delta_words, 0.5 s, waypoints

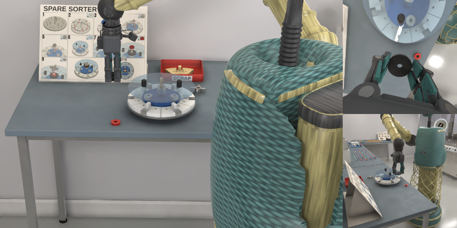R -184 806 1785, 0 100 0, 4 0 -100, 55. Base. Camera 958, 1 47 88, 100 -2 0

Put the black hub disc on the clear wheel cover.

R right 160 up 7 away 32 ccw 32 close 9 B500500500
